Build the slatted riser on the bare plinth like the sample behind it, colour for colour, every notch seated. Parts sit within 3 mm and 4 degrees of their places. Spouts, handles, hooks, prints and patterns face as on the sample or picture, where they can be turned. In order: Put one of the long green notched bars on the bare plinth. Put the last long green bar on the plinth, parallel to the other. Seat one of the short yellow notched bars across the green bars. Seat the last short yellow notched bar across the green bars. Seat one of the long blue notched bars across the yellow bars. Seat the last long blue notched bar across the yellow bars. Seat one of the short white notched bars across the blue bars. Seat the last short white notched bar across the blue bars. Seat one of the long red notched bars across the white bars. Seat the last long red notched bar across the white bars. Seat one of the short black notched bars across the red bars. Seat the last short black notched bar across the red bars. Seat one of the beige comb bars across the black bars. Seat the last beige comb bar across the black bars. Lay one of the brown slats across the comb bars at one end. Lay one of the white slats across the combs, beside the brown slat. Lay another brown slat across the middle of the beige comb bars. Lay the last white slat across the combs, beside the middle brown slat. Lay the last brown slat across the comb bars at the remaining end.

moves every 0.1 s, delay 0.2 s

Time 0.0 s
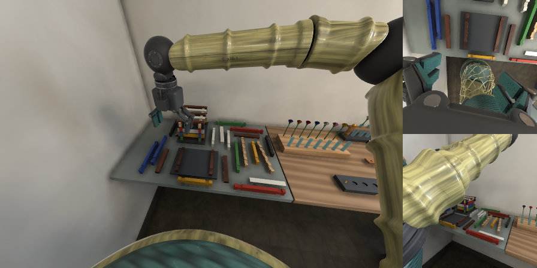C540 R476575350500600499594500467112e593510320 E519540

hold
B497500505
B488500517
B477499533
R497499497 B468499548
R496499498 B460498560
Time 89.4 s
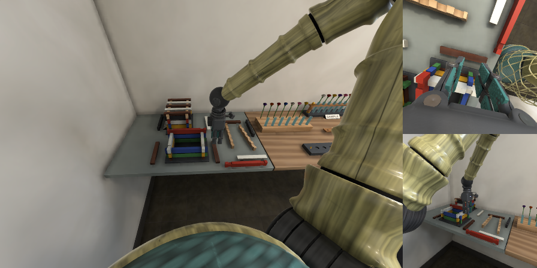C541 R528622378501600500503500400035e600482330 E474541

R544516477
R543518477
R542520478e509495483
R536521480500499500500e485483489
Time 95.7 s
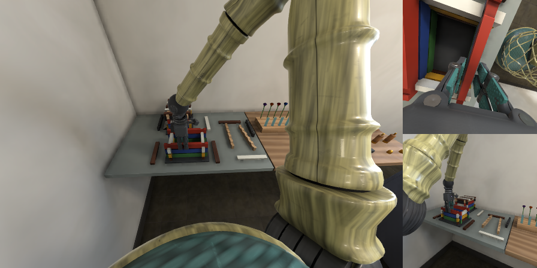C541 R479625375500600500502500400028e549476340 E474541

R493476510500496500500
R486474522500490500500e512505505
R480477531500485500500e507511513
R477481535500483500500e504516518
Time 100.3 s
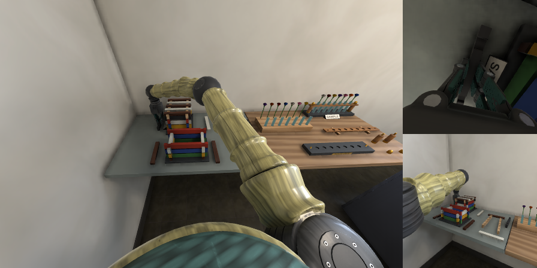C541 R425645459500600500600500504015e509553379 E474541

R505446488e514461494
R509448481499501500500e522458494
R515454473e530456493
R518460466
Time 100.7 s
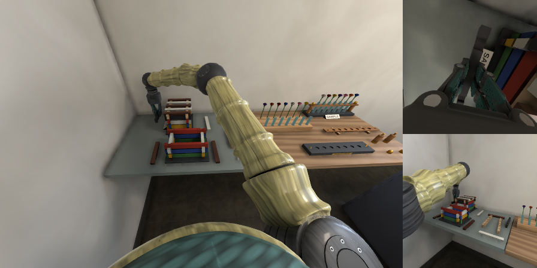C541 R426624455500600501600500504015e516537377 E474541

R520468460
R521473456
R523481454e538464487
R524486452
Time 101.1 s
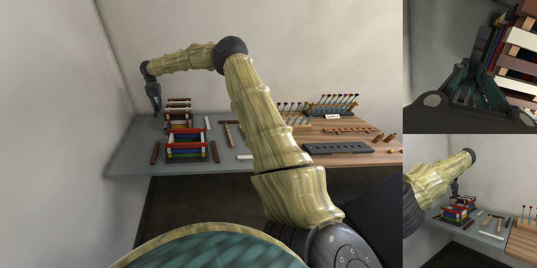C541 R434608440500600501600500503015e532519373 E474541

R525491450
R525496450
R525502450499500500500e532479486
R525506451e529481486
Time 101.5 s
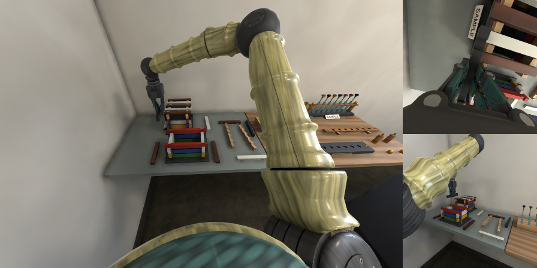C541 R444603420500600501600500503015e548506367 E474541

R524512452e526485489
R523518454
R518522464
R513523474
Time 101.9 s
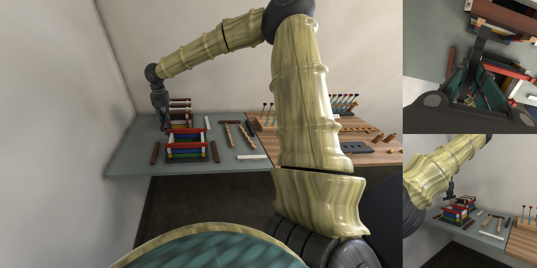C541 R455607399500600501600500503015e560499362 E474541

R507519486
R502513494
R500506498
hold
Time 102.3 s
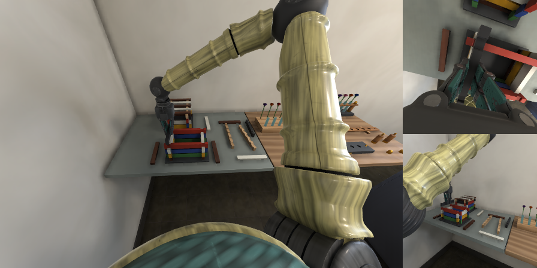C541 R460615389500600500600500503015e562500362 E474541

hold
R499502500
R499506501500499500500
R499508500
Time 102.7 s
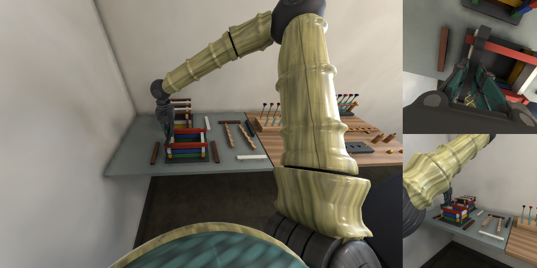C541 R460617389500600500600500503015e561501362 E474541

R499509500e496501501
R500509499
R500508499
R500505500
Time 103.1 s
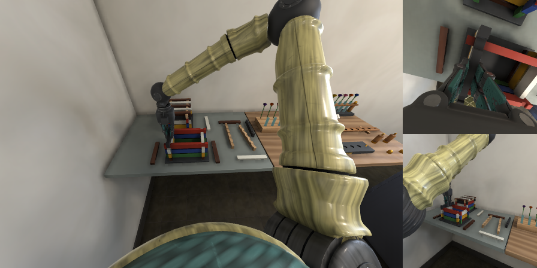C541 R459620389500600500600500504015e560502363 E474541

hold
hold
R500501500500500500512
hold
hold
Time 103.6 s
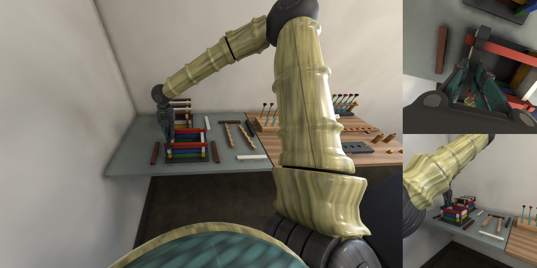C541 R459621389500600500600500504015e560502364 E474541

hold
R500497500
R501487500
R505477502500500500511
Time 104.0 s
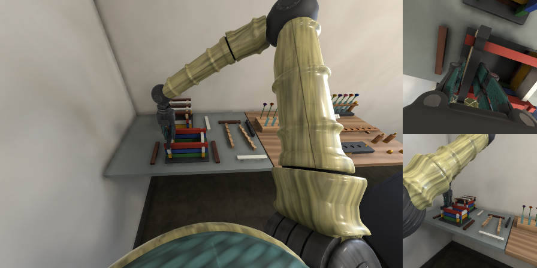C541 R459622389500600500600500504028e560502364 E474541

R519472507
R533473513e536493489
R544482517
R548490519500501499500
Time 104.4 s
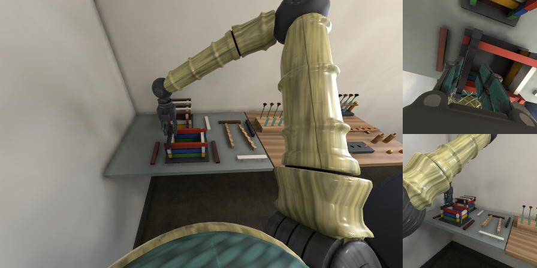C541 R465612392500600500600500504039e571499360 E474541

R550496520
R550499520e540508491
R550501520500500499500
R550502519
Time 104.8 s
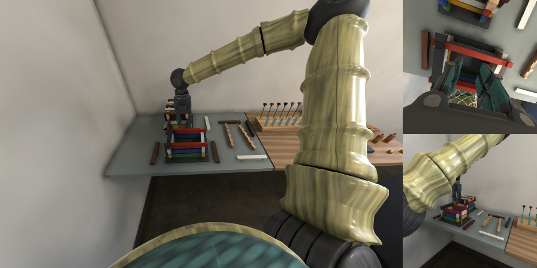C541 R486608399500600500600500503039e590502356 E474541

R549505520
R549507520500500498500
R550507520e532513490
R550507520501501499500
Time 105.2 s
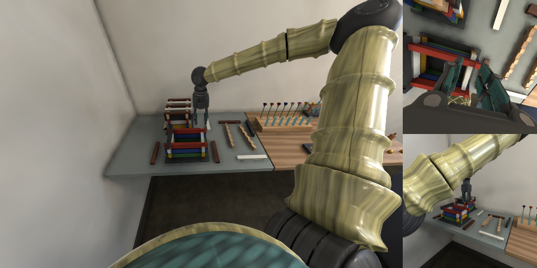C541 R507609408500600499600500503039e607509352 E474541

R549509519501501499500
R549510520
R548511520
R548512519500500498500
